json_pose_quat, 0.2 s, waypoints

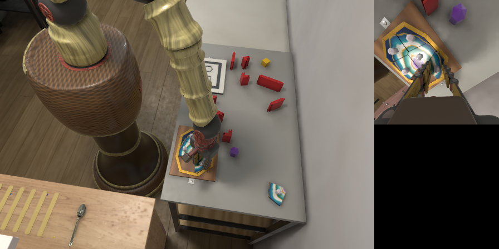R 455 -308 891, 0 0 -100, 71 -71 0, 33. Base. Camera 398 -677 1792, 0 51 -86, 100 1 0
{"arm": {"position": [0.455, -0.308, 0.891], "rotation": [0.001, 0.924, 0.382, 0.001], "gripper": 0.033}, "base": [0.000, 0.000, 0.000]}

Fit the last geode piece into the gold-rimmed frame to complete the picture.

{"arm": {"position": [0.456, -0.308, 0.894]}}
